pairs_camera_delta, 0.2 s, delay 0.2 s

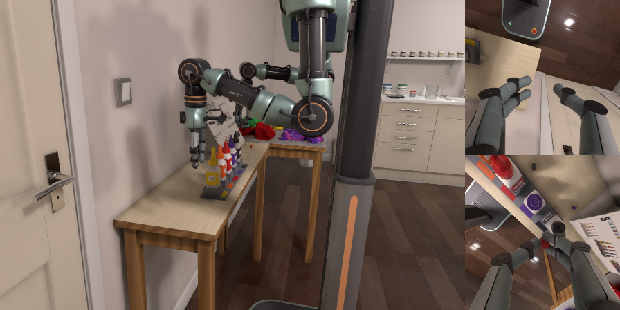R 42 -138 1506, -9 93 35, -58 -33 74, 2, tips 0 -11 146, 12 8 147, -12 10 147. L -99 12 931, -2 96 28, -2 28 -96, 34, tips 0 26 145, 12 -25 146, -12 -25 146. Base. Camera 513, 2 -96 -28

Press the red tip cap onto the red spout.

R: position x=-39 y=+25 z=-76 rotation rx=+0.1 ry=+0.1 rz=-0.2 grip=-2 thumb thumb_x=+0 thumb_y=+4 thumb_z=-2 index index_x=+0 index_y=-1 index_z=+0 middle middle_x=+0 middle_y=-6 middle_z=-2 | L: position x=+0 y=+0 z=+0 rotation rx=+0.1 ry=+0.0 rz=+0.0 grip=+1 thumb thumb_x=+0 thumb_y=+1 thumb_z=+0 index index_x=+0 index_y=+0 index_z=+0 middle middle_x=+0 middle_y=+0 middle_z=+0 | base forward=+0 left=+0 turn_left=+0.0
